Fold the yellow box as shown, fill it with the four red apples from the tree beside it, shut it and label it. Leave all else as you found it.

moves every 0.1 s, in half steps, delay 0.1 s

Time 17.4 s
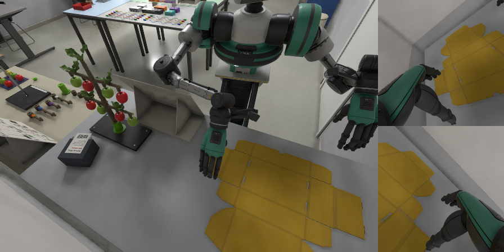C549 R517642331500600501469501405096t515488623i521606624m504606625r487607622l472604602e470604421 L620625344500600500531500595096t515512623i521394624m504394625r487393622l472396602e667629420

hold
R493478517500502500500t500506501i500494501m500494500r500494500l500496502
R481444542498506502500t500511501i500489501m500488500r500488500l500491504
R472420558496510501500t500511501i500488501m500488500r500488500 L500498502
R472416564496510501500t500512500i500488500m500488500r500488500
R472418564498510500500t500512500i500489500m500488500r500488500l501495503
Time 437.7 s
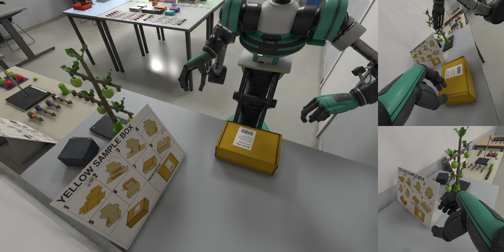C549 R497604389494575434401502511041t515519624i521575625m504575625r488575621l472578609e530640463 L601625361474596502596526494012t515467624i524439625m507439625r490460566l478461560e694609410

R502498502
L500500502
hold
hold
L500500500
R498504500496498501500
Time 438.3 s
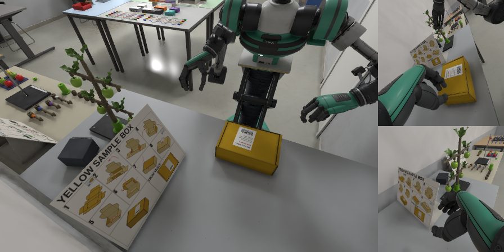C549 R498603389494575434401502511041t515519624i521575625m504575625r488575621l472578609e530640463 L601625361474596502596526494012t515467624i524439625m507439625r490460566l478461560e695609410

R497514495485494508500
R497524491473492514500
R498528489469490517500
R498528489467490519500e500538591
R498528489467490519500e474528599
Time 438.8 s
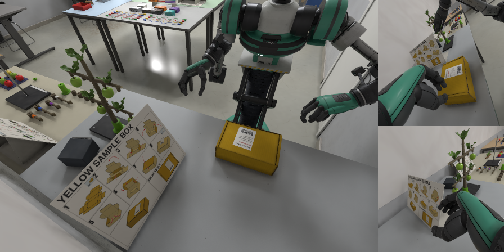C549 R497608387491560420400493505041t515519624i521575625m504575625r488575621l472578609e532647475 L601625361474596502596526494012t515467624i524439625m507439625r490460566l478461560e694609410

R498530489467488517500e460516599
R496532489467488515500e474512589
R496530489467490517500
R498528489467490517500e500506565
R500526488467488515500e502502553
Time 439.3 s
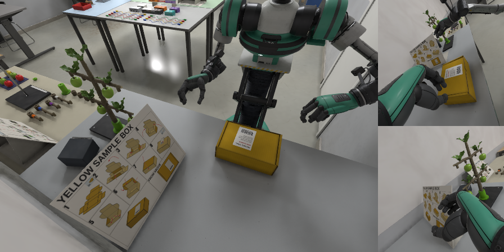C549 R496615383492532406403477500041t515519624i521575625m504575625r488575621l472578609e527652498 L601625361474596502596526494012t515467624i524439625m507439625r490460566l478461560e694609410

R498524488472486512500
R497520491481482505500
R499510496493478493500
R498500500503474482500
R498496502505476483500
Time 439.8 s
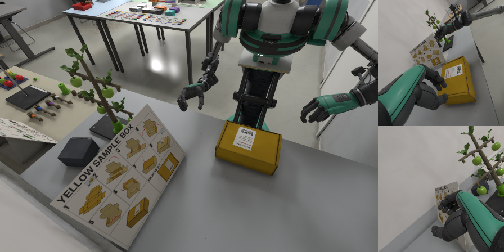C549 R497619381508515401404475489041t515519624i521575625m504575625r488575621l472578609e524651508 L601625361474596502596526494012t515467624i524439625m507439625r490460566l478461560e695609410

R500496500504480486500e430466517
R502494498504482488500e391432521
R502494498504482488500e351382521
R498496500504482486500e352348515
R496498501504480486500e384344504
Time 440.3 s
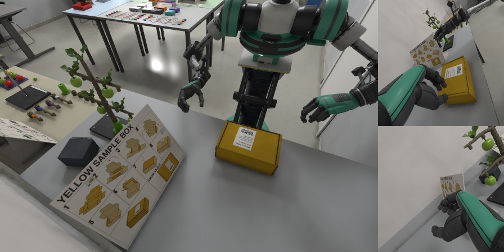C549 R498618380528516405405488470041t515519624i521575625m504575625r488575621l472578609e498635514 L601625361474596502596526494012t515467624i524439625m507439625r490460566l478461560e695609410

R498496500506478487500e415352497
R498496500508476485500e442368495
R494496501509474481500e464390498
R496498501507472479500e480420499
R498498500507470479500
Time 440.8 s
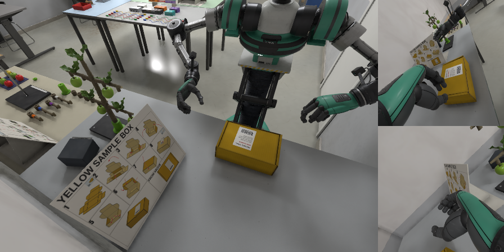C549 R499617380550515415414505450041t515519624i521575625m504575625r488575621l472578609e477599514 L601625361474596502596526494012t515467624i524439625m507439625r490460566l478461560e695609410

R500500498509468479500
R502500498509468481500
R503496496507470481500
R505500497507470479500
R505500497507470479500e501516482
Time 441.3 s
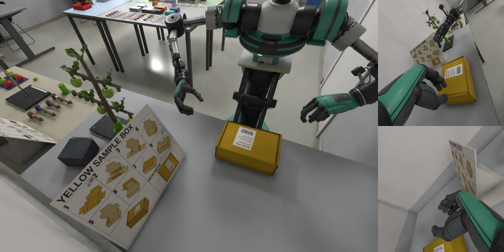C549 R500616380574508433434524429041t515519624i521575625m504575625r488575621l472578609e475592513 L601625361474596502596526493012t515467624i524439625m507439625r490460566l478461560e694609410

R502498498511476482500
R498492498518492489500e499494494
R494482499521506497500e496470499
R494480501522514501500
R493478503524518502500
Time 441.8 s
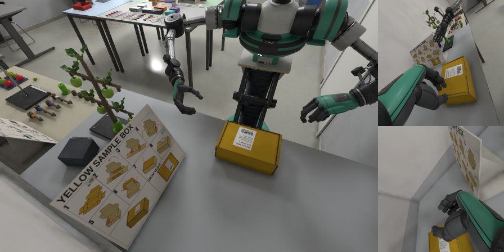C549 R500615380581508442444541428041t515519624i521575625m504575625r488575621l472578609e475591510 L601625361474596502596526494012t515467624i524439625m507439625r490460566l478461560e695609410

R494478501526520504500
R492478501526522504500
R490476498528524504500
R490476498530526505500
R490476498530526505500
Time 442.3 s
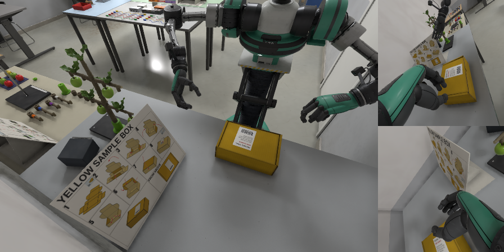C549 R497610380568527431430554453041t515519624i521575625m504575625r488575621l472578609e475581510 L601625361474596502596526493012t515467624i524439625m507439625r490460566l478461560e695609410

R490476498528524504500
R492474497528524504500
R494476497530524505500
R494478497530524505500
R494478497530524505500
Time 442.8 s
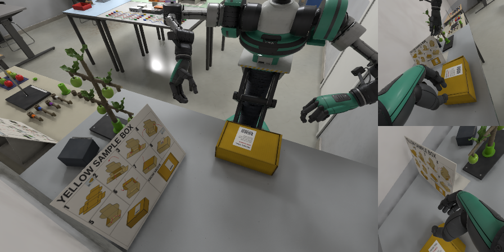C549 R494605380549548428421559485041t515519624i521575625m504575625r488575621l472578609e475575503 L601625361474596502596526493012t515467624i524439625m507439625r490460566l478461560e695609410

R494478497530522505500
R494478497530522503500
R495478495530524503500
R495478495530524505500e523458443
R495478495530524505500e525464443
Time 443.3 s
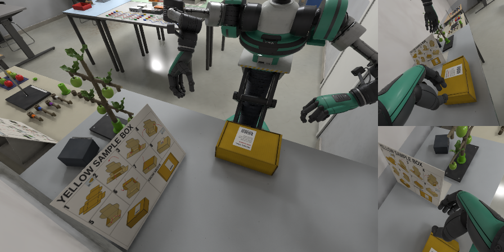C549 R491600380532569435419555519041t515519624i521575625m504575625r488575621l472578609e477567489 L601625361474597502596526494012t515467624i524439625m507439625r490460566l478461560e695609410

R493478495528522504500e527470444
R496486497518514503500
R500496500508506501500
hold
hold
